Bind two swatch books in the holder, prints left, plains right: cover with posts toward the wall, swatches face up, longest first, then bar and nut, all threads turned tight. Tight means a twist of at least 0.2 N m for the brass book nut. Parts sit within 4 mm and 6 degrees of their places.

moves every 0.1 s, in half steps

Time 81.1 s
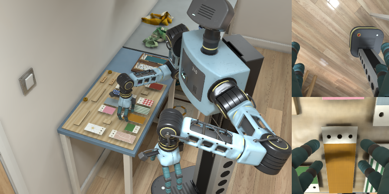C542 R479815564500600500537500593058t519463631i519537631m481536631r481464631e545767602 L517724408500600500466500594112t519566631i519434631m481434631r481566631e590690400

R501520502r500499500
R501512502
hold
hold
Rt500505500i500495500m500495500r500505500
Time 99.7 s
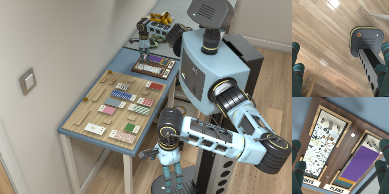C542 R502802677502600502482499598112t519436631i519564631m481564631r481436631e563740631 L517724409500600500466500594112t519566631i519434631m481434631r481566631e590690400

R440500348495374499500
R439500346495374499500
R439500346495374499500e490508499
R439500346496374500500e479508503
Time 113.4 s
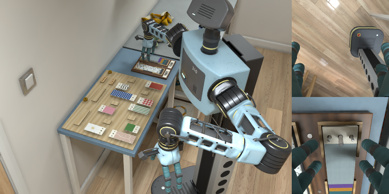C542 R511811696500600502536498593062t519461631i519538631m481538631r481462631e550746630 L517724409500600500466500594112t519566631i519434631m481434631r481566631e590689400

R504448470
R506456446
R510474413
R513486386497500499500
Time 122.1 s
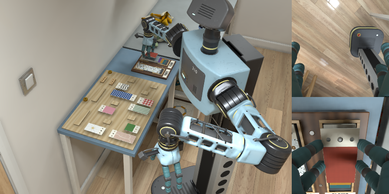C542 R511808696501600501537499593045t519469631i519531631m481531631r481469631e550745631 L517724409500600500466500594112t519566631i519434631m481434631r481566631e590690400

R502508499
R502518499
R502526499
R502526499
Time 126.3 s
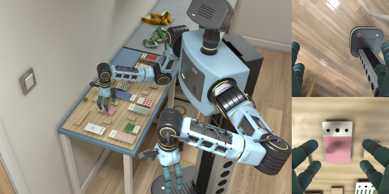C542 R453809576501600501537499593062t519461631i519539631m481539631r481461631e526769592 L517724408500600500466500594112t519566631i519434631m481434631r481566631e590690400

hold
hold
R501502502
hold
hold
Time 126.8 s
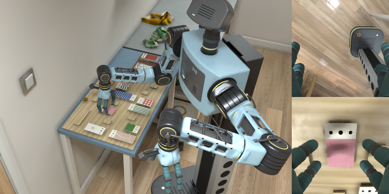C542 R453811575500600500537500593062t519461631i519539631m481539631r481461631e526769592 L517724408500600500466500594112t519566631i519434631m481434631r481566631e590690400

hold
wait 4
R500508504t500503500i500496500m500496500r500504500
R499516505498502501500t500508500i500489499m500489499r500511499
R499524505t500504500i500495500m500495500r500505500
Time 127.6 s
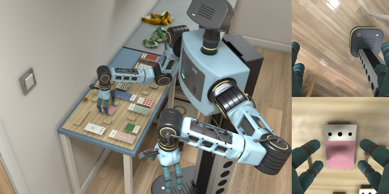C542 R452813576500600500537500593052t519466631i519533631m481533631r481467631e526769592 L517724408500600500466500594112t519566631i519434631m481434631r481566631e590690400

R499528503t500499500i500502500m500502500r500498500
R501526502
R503520501500500500500
hold
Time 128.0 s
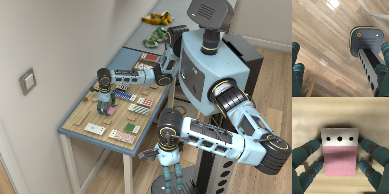C542 R452817576500600500537500593058t519463631i519537631m481537631r481463631e527769591 L517724408500600500466500594112t519566631i519434631m481434631r481566631e590690400

R501504502
hold
Rt500505500i500495500m500495500r500505500
R501500502
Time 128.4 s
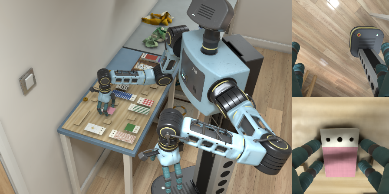C542 R452817576500600500537500593054t519465631i519535631m481535631r481465631e527769591 L517724408500600500466500594112t519566631i519434631m481434631r481566631e590690400

Rt500505500i500495500m500495500r500505500
Rt500505500i500495500m500495500r500505500
Ri500495500m500495500r500505500
Rt500501500i500498500m500498500r500501500
Rt500505499i500490498m500491498r500508498
Rt500510498i500483496m500483496r500516496
Rt500513497i500478495m500479495r500521495
Rr500520495
Ri500480495
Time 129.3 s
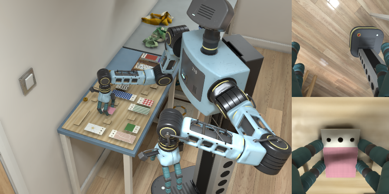C542 R452817576500600500537500593046t519470630i519531631m481531631r481469631e527769591 L517724408500600500466500594112t519566631i519434631m481434631r481566631e590690400

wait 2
R501490502
R502478503
R507458512
R512442525
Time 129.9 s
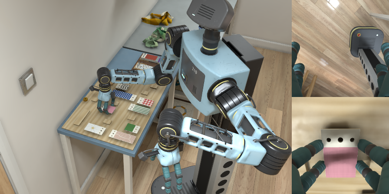C542 R452814576500600500537500593046t519470630i519531631m481531631r481469631e527769591 L517724408500600500466500594112t519566631i519434631m481434631r481566631e590690400

R524438551
R537446576
R552464606e546490556
R561480626e562486564
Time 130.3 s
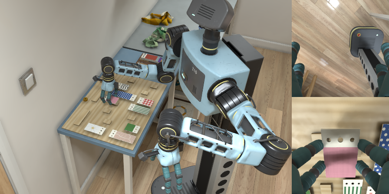C542 R458805587499600499537501593046t519470630i519531631m481531631r481469631e532769597 L517724408500600500466500594112t519566631i519434631m481434631r481566631e590690400

R567492641
R570496646502498499500
R571498648
R571498648
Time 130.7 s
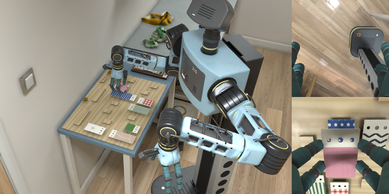C542 R469804610499600499537501593046t519470630i519531631m481531631r481469631e544765607 L517724408500600500466500594112t519566631i519434631m481434631r481566631e590690400

R571500648
R571502648
R571500648
R571500648e540466537
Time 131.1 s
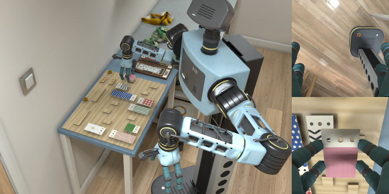C542 R481804635499600499537501593046t519470630i519531631m481531631r481469631e553761613 L517724408500600500466500594112t519566631i519434631m481434631r481566631e590690400

R571500648e532464539
R571500648
R573500647503500501500
R573500647
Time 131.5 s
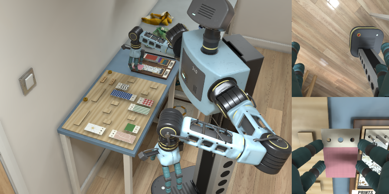C542 R493804659499600499536501593046t519470630i519531631m481531631r481469631e557755619 L517724408500600500466500594112t519566631i519434631m481434631r481566631e590690400

R573500647
R571500644
R564500632
R557502615
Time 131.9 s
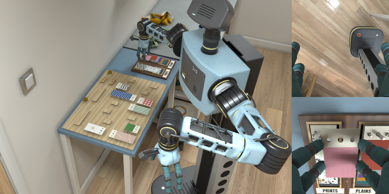C542 R504804683499600499536501593046t519470630i519531631m481531631r481469631e556749627 L517724409500600500466500594112t519566631i519434631m481434631r481566631e590690400

R543506586
R530510561
R517512534
R509512516
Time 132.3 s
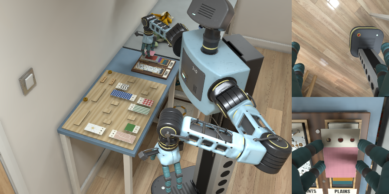C542 R510805696499600499536501593046t519470630i519531631m481531631r481469631e552744632 L517724409500600500466500594112t519566631i519434631m481434631r481566631e590690400

R505508504
hold
hold
hold
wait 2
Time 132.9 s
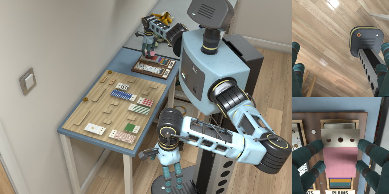C542 R511806696499600500536500593046t519470630i519531631m481531631r481469631e551744632 L517724409500600500466500594112t519566631i519434631m481434631r481566631e590689400

hold
R501500497
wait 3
R502500499
R502504499
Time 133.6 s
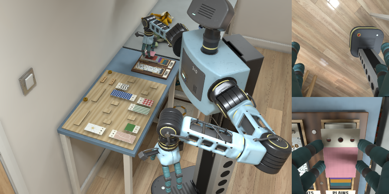C542 R511806696499600500536500593046t519470630i519531631m481531631r481469631e552744631 L517724409500600500466500594112t519566631i519434631m481434631r481566631e590689400

R502510499
R502514499
hold
hold
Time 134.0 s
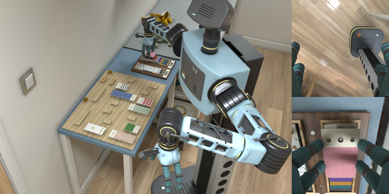C542 R511808696499600500536500593046t519470630i519531631m481531631r481469631e551745631 L517724409500600500466500594112t519566631i519434631m481434631r481566631e590689400

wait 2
R500504500
R500510500
R500518500
R502522499
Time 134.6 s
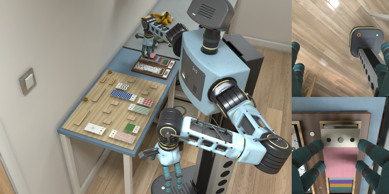C542 R510810696499600500536500593046t519470630i519531631m481531631r481469631e550745631 L517724409500600500466500594112t519566631i519434631m481434631r481566631e590689400

R502522499
R502516499t500509498i500485497m500485497r500515497
R502510499t500503499i500495499m500495499r500505499
Rt500499500i500501500m500501500r500499500
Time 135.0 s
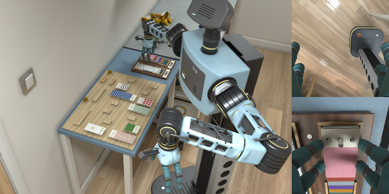C542 R510813696499600500536500593046t519469630i519531631m481531631r481469631e549746631 L517724409500600500466500594112t519566631i519434631m481434631r481566631e590689400

Rt500497500i500503500m500503500r500497500
Rt500495500i500505500m500505500r500495500
hold
hold
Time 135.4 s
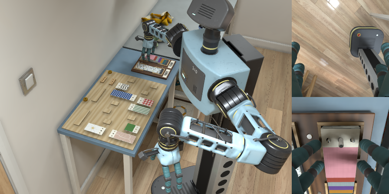C542 R511813696499600500536500593055t519465630i519536631m481536631r481465631e549746631 L517724409500600500466500594112t519566631i519434631m481434631r481566631e590689400

Ri500501500
hold
Rt500499500
Rt500499501
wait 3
R500490500
R500480500t500498500i500503500m500503500r500497500
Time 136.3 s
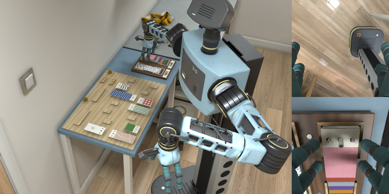C542 R511813696499600500536500593058t519463631i519537631m481537631r481464631e550746631 L517724409500600500466500594112t519566631i519434631m481434631r481566631e590689400

R500464496500496500500
R500452488500492500500t500498500
R497454467500480500500
R494464441500466500500e550506483
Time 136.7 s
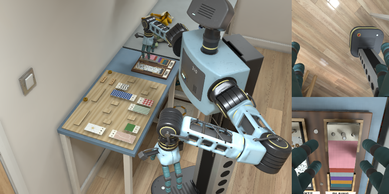C542 R510806694499600501532500595062t519461631i519539631m481539631r481461631e553745630 L517724409500600500466500594112t519566631i519434631m481434631r481566631e590689400

R487480406500446500500
R483492378499430498500
R479498355497418499500
R478500344497410499500
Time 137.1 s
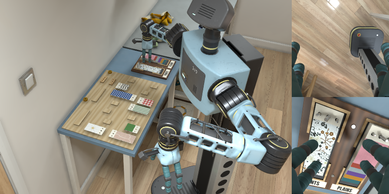C542 R507804676500600502497498600063t519461631i519539631m481539631r481461631e564748624 L517724409500600500466500594112t519566631i519434631m481434631r481566631e590689400

R476500341496408500500
R476502338496406500500
R476502338496406500500e541488483
R476502338497404499500e531482494
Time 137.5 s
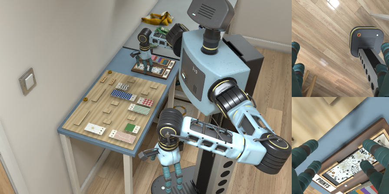C542 R503804650500600502446498584063t519461631i519539631m481539631r481461631e573748618 L517724408500600500466500594112t519566631i519434631m481434631r481566631e590689400

R476500338497404499500e519482505
R476500338497406499500e504484511
R476500338496406500500e487488521
R476500338496406500500
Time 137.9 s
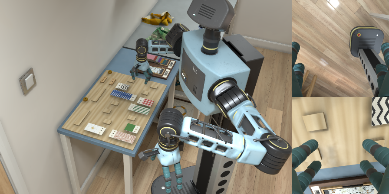C542 R499804623499600502410499544063t519461631i519539631m481539631r481461631e575745620 L517724408500600500466500594112t519566631i519434631m481434631r481566631e590689400

R476500338497406499500
R476500338497406499500
R476500338497404499500
R476500338496404498500
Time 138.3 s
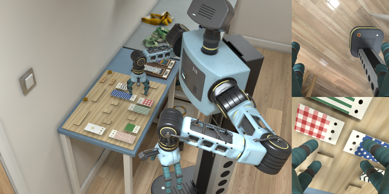C542 R494804596499600501400500491063t519461631i519539631m481539631r481461631e564746626 L517724408500600500466500594112t519566631i519434631m481434631r481566631e590690400

R476500338496404498500
R477498343497406499500
R478498344497406499500e363550459
R477500347497408499500e375556431
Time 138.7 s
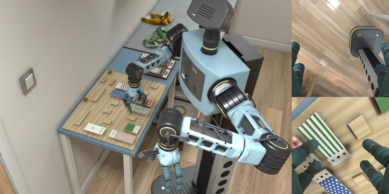C542 R490804569500600501419501441063t519461631i519539631m481539631r481461631e541752626 L517724408500600500466500594112t519566631i519434631m481434631r481566631e590690400

R478504358497414499500
R481512375496426500500
R486522407496444500500
R491532436498460501500
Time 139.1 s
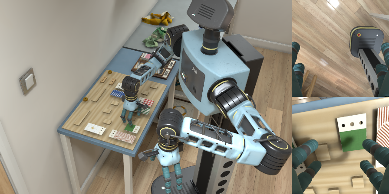C542 R486806547500600501453501412063t519461631i519539631m481539631r481461631e525760612 L517724408500600500466500594112t519566631i519434631m481434631r481566631e590690400

R494532466498478501500
R499526487
R501516497
hold
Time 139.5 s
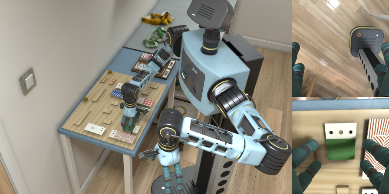C542 R486810543500600500462500408063t519461631i519539631m481539631r481461631e523762609 L517724408500600500466500594112t519566631i519434631m481434631r481566631e590690400

hold
hold
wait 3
R500498504
hold
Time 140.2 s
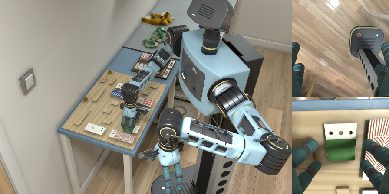C542 R486811543500600500461500408063t519461631i519539631m481539631r481461631e523761609 L517724408500600500466500594112t519566631i519434631m481434631r481566631e590690400

hold
hold
R503508501500498500500i500499500m500499500r500501500
R503518498500496500500t500504500i500493500m500493500r500507500
R503526498t500503500i500497500m500497500r500502500
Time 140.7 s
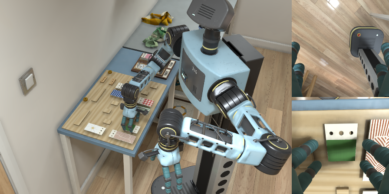C542 R486812543500600500462500407061t519461631i519538631m481538631r481463631e523761609 L517724408500600500466500594112t519566631i519434631m481434631r481566631e590690400

R503530501t500505500i500492500m500492500r500508500
R503526501t500501500i500501500m500501500r500499500
R501520502
R501512502t500499500
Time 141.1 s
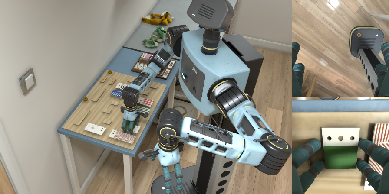C542 R486816542500600500463500407054t519465631i519535631m481535631r481465631e524762609 L517724408500600500466500594112t519566631i519434631m481434631r481566631e590690400

Rt500499500
hold
Rt500505500i500495500m500495500r500505500
R501500502
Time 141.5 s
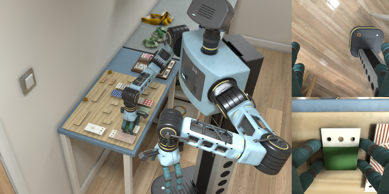C542 R486817543500600500463500407053t518465631i519534631m481534631r481466631e524762609 L517724408500600500466500594112t519566631i519434631m481434631r481566631e590690400

Rt500505500
Rt500505500i500495500m500495500r500505500
Rt500505500i500500501m500500501r500500501
Rt500503500i500496500m500496500r500504500
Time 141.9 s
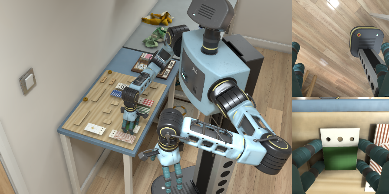C542 R486817543500600500463500407048t518468631i519532631m481532631r481467631e524762609 L517724408500600500466500594112t519566631i519434631m481434631r481566631e590690400

Rt500508499i500488498m500488498r500513498
Rt500512497i500480495m500480495r500521495
Rt500514497i500479495m500479495r500521495
Rt500513497
Ri500480495
hold
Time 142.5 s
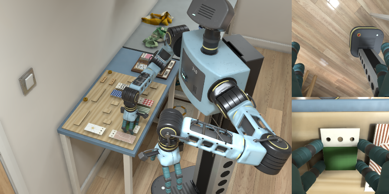C542 R486817542500600500463500407046t518469631i519531631m481531631r481469631e524762609 L517724408500600500466500594112t519566631i519434631m481434631r481566631e590690400

hold
R501490502
R502478503
R503456514500508500500
R506440531500518500500
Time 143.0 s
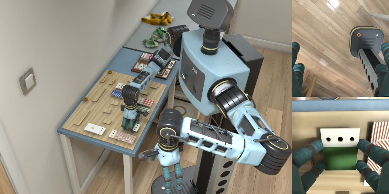C542 R486813543500600500461500408045t518469631i519531631m481531631r481469631e524761610 L517724408500600500466500594112t519566631i519434631m481434631r481566631e590690400

R511436563500536500500
R517446594500552500500
R520464627502572499500e576454583
R524482650502586499500e603440586
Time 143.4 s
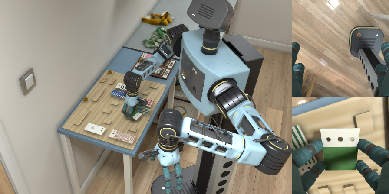C542 R489804559500600499435499424045t518469631i519531631m481531631r481469631e530756620 L517724408500600500466500594112t519566631i519434631m481434631r481566631e590690400

R526494662502594499500e624436576
R527498667502598499500e638436552
R526500670503598501500e645446523
R527500671504600500500
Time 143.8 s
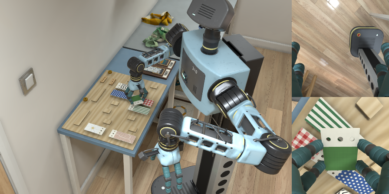C542 R493804586500600498404500470045t518469631i519531631m481531631r481469631e553746630 L517724408500600500466500594112t519566631i519434631m481434631r481566631e590690400

R529500675504600500500
R529500675504600500500e609502445
R529502675504600500500e583516436
R530502672504600500500
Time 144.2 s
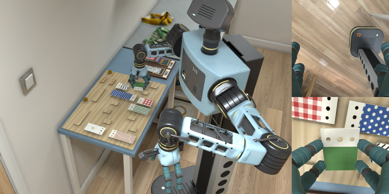C542 R497803614500600499404500527045t518469631i519531631m481531631r481469631e572744623 L517724408500600500466500594112t519566631i519434631m481434631r481566631e590690400

R531502671504600500500
R530502669504600500500
R530502672503600498500
R529502670503600498500
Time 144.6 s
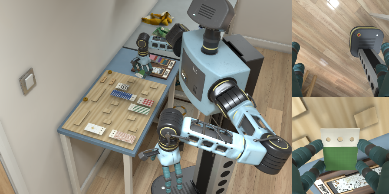C542 R502804643500600499434501575045t518469631i519531631m481531631r481469631e574747618 L517724408500600500466500594112t519566631i519434631m481434631r481566631e590690400

R529500670503600498500
R529500668503598501500
R528500669503598501500
R528500666504598500500
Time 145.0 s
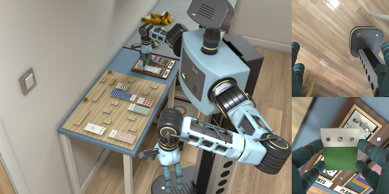C542 R506804671500600499485501599045t518469631i519531631m481531631r481469631e566749621 L517724408500600500466500594112t519566631i519434631m481434631r481566631e590690400

R526500654504592500500
R523502637504582500500
R519506605504562500500
R515510574504544500500
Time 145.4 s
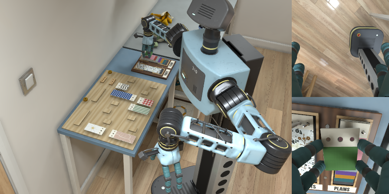C542 R510804692500600499529501596045t518469631i519531631m481531631r481469631e554746629 L517724409500600500466500594112t519566631i519434631m481434631r481566631e590690400

R510510542504526500500
R505510520
hold
hold
